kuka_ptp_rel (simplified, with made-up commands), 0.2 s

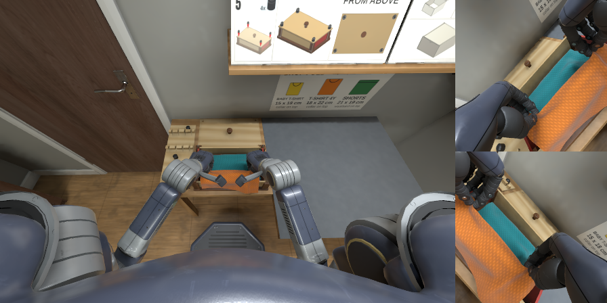R joints -8 -14 -11 122 -4 -72 2, 360 -95 119, -1 -1 -100, 96 28 -1, 0, tips 11 51 120, 19 55 126, 4 59 127, -13 49 121, -28 51 109. L joints -59 -14 27 121 -5 -73 19, 359 78 120, 0 0 -100, -96 26 0, 0, tips 15 -48 121, 22 -57 126, 3 -53 125, -13 -49 122, -28 -51 109. Torso joints 660. Base. Head 0 60. Camera 98 0 724, 50 0 -87, 0 -100 0

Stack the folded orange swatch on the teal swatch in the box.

R: PTP_REL {A1 0.30, A2 1.76, A3 0.33, A4 -1.83, A5 0.69, A6 0.11, A7 -0.41}
L: PTP_REL {A1 0.47, A2 1.57, A3 1.10, A4 -1.69, A5 0.60, A6 0.51, A7 -1.80}
